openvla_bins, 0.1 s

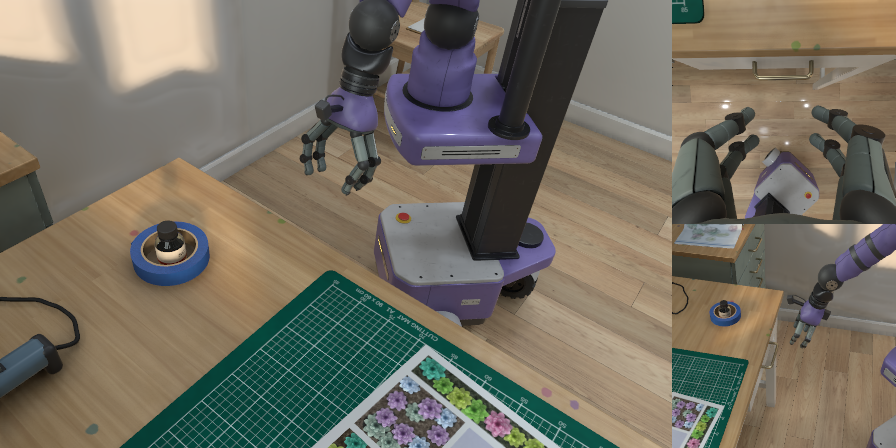R -3 -83 985, -24 87 44, -79 -44 43, 63, tips 18 -40 147, 18 39 147, -18 39 147, -18 -39 147. Camera 1373, 6 -75 -66

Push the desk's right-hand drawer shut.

128 128 128 128 128 128 187 128 124 128 128 133 128 128 133 128 128 123 128
